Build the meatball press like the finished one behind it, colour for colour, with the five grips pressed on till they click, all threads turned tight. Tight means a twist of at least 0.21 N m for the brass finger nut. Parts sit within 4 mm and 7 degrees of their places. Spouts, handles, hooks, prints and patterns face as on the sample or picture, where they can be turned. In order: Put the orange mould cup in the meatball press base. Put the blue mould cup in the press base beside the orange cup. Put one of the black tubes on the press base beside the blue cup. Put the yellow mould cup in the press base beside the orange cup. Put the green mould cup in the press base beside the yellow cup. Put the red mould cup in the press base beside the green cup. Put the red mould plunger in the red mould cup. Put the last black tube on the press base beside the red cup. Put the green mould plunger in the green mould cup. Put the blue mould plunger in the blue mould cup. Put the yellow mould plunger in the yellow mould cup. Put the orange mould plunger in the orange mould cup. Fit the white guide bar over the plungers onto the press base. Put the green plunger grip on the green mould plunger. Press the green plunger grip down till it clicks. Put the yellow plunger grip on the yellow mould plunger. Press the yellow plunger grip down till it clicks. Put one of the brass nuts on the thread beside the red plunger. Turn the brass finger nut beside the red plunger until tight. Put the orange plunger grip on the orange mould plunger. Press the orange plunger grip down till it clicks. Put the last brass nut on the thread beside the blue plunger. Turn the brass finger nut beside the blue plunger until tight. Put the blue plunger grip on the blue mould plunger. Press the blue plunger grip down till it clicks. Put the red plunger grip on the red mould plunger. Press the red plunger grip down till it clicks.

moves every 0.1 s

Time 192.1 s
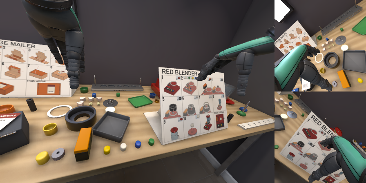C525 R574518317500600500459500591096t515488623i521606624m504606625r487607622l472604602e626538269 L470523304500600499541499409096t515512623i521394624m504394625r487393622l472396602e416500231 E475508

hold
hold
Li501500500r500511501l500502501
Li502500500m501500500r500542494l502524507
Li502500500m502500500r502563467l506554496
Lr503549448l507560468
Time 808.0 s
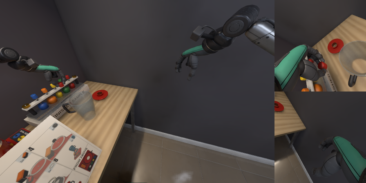C539 R561552344500600500474500597063t515507625i524585625m506585625r490540566l478539559e622540266 L391579361500600500472500404017t515469624i524438625m506437625r490458556l478458551e383536255 E500536

L518500523500482500500
L515500520500485500500
L512499514500489500500
L507500508500493500500
hold
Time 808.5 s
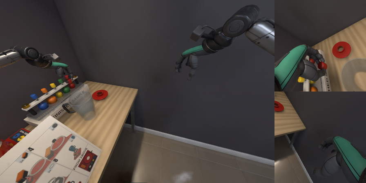C539 R561552344500600500474500597063t515507625i524585625m506585625r490540566l478539559e622540266 L398579370500600500495500400017t515469624i524438625m506437625r490458556l478458551e386535262 E500536

hold
hold
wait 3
L500501499
hold
hold
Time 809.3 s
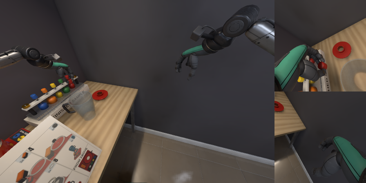C539 R561552344500600500474500597063t515507625i524585625m506585625r490540566l478539559e622540266 L398580370500600500495500400017t515469624i524438625m506437625r490458556l478458551e386535262 E500536

L500499500
hold
B498500505
B491499518
B481497537
B471495554
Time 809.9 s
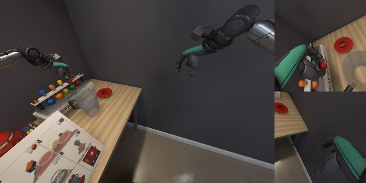C539 R561553344500600499474501597063t515507625i524585625m506585625r490540566l478539559e622539263 L398580370500600499495499400017t515469624i524438625m506437625r490458556l478458551e387535264 E500536

B466494564
B464494566
B468495560
B475496547
B486498529
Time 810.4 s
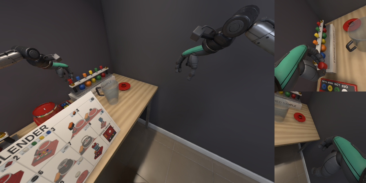C539 R561552344500600500474500597063t515507625i524585625m506585625r490540566l478539559e622540267 L398579370501600501496501400017t515469624i524438625m506437625r490458556l478458551e387536264 E500536

B493500515
B494505518
B487510534
B480514553
B475516561
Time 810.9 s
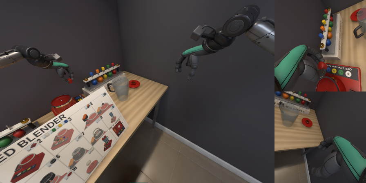C539 R561553344500600499474501597063t515507625i524585625m506585625r490540566l478539559e623540263 L398580370500600499495499400017t515469624i524438625m506437625r490458556l478458551e388535265 E500536

B476516561
B480514551
B487509534
B494504517
B497505515
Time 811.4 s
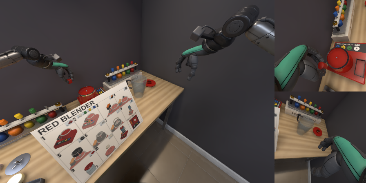C539 R561552344500600500474500597063t515507625i524585625m506585625r490540566l478539559e622540266 L398579370501600500495500400017t515469624i524438625m506437625r490458556l478458551e387535263 E500536

B494511529
B488519548
B484524561
B482527567
B483525564
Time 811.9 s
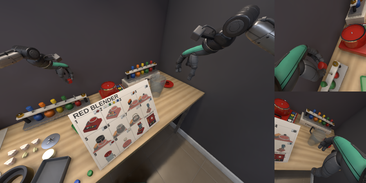C539 R561552344500600500474500597063t515507625i524585625m506585625r490540566l478539559e623540266 L398580370500600500496500400017t515469624i524438625m506437625r490458556l478458551e387535262 E500536

B486521553
B491513536
L506498502500500501500 B496506517
hold
hold
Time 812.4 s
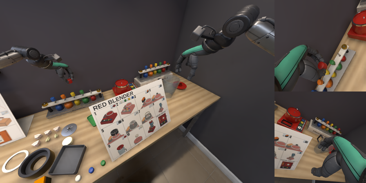C539 R561552344500600500474500597063t515507625i524585625m506585625r490540566l478539559e622540266 L398579370500600500496500400017t515469624i524438625m506437625r490458556l478458551e386535262 E500536

hold
hold
hold
hold
hold
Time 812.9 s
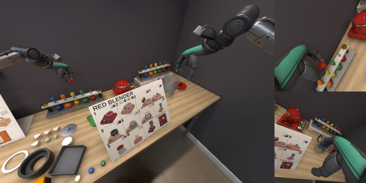C539 R561552344500600500474500597063t515507625i524585625m506585625r490540566l478539559e622540266 L398579370500600500496500400017t515469624i524438625m506437625r490458556l478458551e387535262 E500536

hold
L504505505500496500500
L508512510500492500500
L513520517500488500500
L516524521500484500500
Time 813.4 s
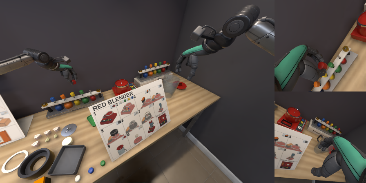C539 R561552344500600500474500597063t515507625i524585625m506585625r490540566l478539559e622540266 L401585375500600500508500400017t515469624i524438625m506437625r490458556l478458551e389536266 E500536

L518527524500482500500
L519528524501481500500
L518527524501482500500
L517526522501483500500
L513520517501487500500
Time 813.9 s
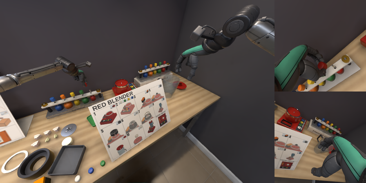C539 R561552344500600500474500597063t515507625i524585625m506585625r490540566l478539559e622540266 L410598386501600501537500407017t515469624i524438625m506437625r490458556l478458551e400540279 E500536

L509514512500491500500
L504506506500495500500
L502502502
hold
hold
hold
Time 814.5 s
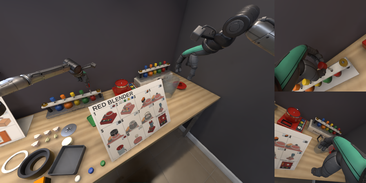C539 R561552344500600500474500597063t515507625i524585625m506585625r490540566l478539559e622540266 L411601389500600501543500410017t515469624i524438625m506437625r490458556l478458551e404541283 E500536

L500507500
L501515500
L501518499e503504504
L500514500500500501500
L500508500
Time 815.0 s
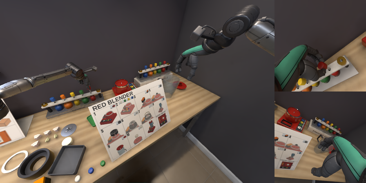C539 R561552344500600500474500597063t515507625i524585625m506585625r490540566l478539559e622540266 L411607388500600500543500410017t515469624i524438625m506437625r490458556l478458551e405543283 E500536

hold
hold
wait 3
L500500500
L500501500499500499500
L500504500
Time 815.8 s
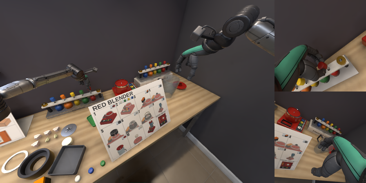C539 R561552344500600500474500597063t515507625i524585625m506585625r490540566l478539559e622540266 L411608388500600500543500410017t515469624i524438625m506437625r490458556l478458551e405543284 E500536

L500506500
L500507500
L500506500
hold
Lt502485495i498508497m500507497r500499499
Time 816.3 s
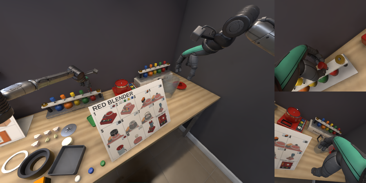C539 R561552344500600500474500597063t515507625i524585625m506585625r490540566l478539559e622540266 L412611388500600500543500410017t515469624i524438625m506437625r490458556l478458551e406545284 E500536

hold
hold
hold
L500501499
Lt502489497i499505498m500505498
Lt501496499i500502499m500502499
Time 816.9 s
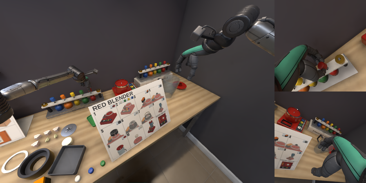C539 R561552344500600500474500597063t515507625i524585625m506585625r490540566l478539559e622540266 L412611388500600500543500410017t515470624i523438625m506437625r490457556l478458551e406545284 E500536

L500500500t500501500i500499500m500499500
Lt500501500i500499500m500499500
L500500500t500502500i500498500m500498500
Lt500502500i500498500m500498500
Lt500503500i500497500m500497500
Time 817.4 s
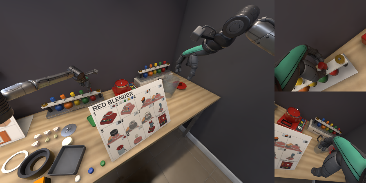C539 R561552344500600500474500597063t515507625i524585625m506585625r490540566l478539559e622540266 L411612388500600500543500410023t515473624i524435625m506434625r490457556l478458551e406545284 E500536

Lt500502500r500501502l500501502
L500498500r500501503
L500492500m500499500r500502507l501502505
L500486500i500499500r500500505l501503504
L498484502r500501503l501502505
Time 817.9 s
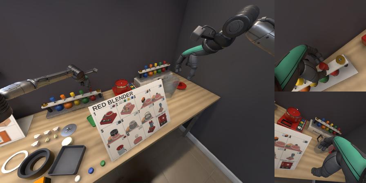C539 R561552344500600500474500597063t515507625i524585625m506585625r490540566l478539559e622540266 L411609388500600500543500410027t515474624i524432625m507432625r490459562l479460556e406544284 E500536

L498487504r500500502l500501504
L498492504r500500502l500500502
Lr500500502l500500501
L500499500r500500502
Lt500498500i500501500m500503500
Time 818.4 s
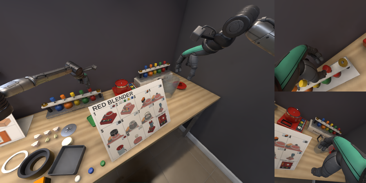C539 R561552344500600500474500597063t515507625i524585625m506585625r490540566l478539559e622540266 L411606390500600500543500410028t515474624i524432625m507432625r490459564l478461559e406543284 E500536

Lt500495500i500504500m500505500
Lm500505500
Lt500496500i500504500m500505500
Lt500496500i500504500m500505500
Li500504500m500505500
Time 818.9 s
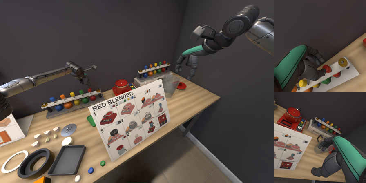C539 R561552344500600500474500597063t515507625i524585625m506585625r490540566l478539559e622540266 L411606390500600500543500410017t515469624i524436625m507438626r490459565l478461559e406543284 E500536

Lt500496500i500504500m500506500
Lt500496500i500504500m500506500
Lt500496500i500504500m500506500
Lt500496500i500504500m500505499
Lt500496500i500504500
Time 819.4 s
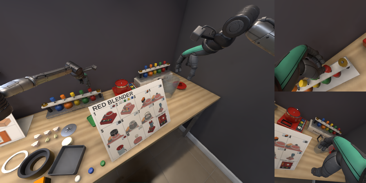C539 R561552344500600500474500597063t515507625i524585625m506585625r490540566l478539559e622540266 L411606390500600500543500410002t515463624i524443625m507448625r490459565l478461559e406543284 E500536

Lt500496500i500504500m500502500
Lt500496500i500505500
Lt500498499i500501499
Lt500493498i499503499m499504498r500500499l501499499
Lt501488496i499505498m499506497r500500497l501500497
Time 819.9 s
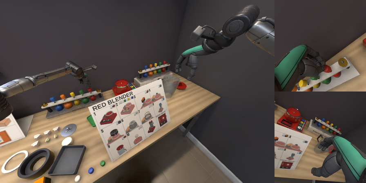C539 R561552344500600500474500597063t515507625i524585625m506585625r490540566l478539559e622540266 L411606390500600500543500410000t515459624i524448625m506450626r490459565l479461559e406543284 E500536

Lt501490497i499504499m499505498l501499497
Lt500497499i500501500m500502499r500500497
L500501500r500500497l500500498
L500502500l500500498
L499504500r500499498l500499499
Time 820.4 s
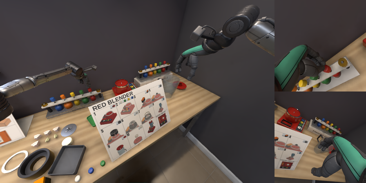C539 R561552344500600500474500597063t515507625i524585625m506585625r490540566l478539559e622540266 L411606390500600500543500410000t515458624i524448625m506450625r490459561l479460555e407543285 E500536

L499505500r500499500l500499500
L500506499
L500505499
L500506499t500494498i499502499
Lt501490496i498504498m500505497r499500499
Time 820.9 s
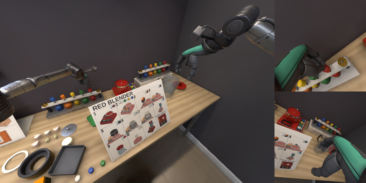C539 R561552344500600500474500597063t515507625i524585625m506585625r490540566l478539559e622540266 L410607390501600500543500410000t515458624i524448625m506450625r490459561l479459555e407544285 E500536

Lt501488496i498505498m499506497r499499498l500500498
Lt501489496m499507497r500499497
Lt500495498i500503499m499504499
L499506500m500504499r500501500
L499509500m500502499l500500501
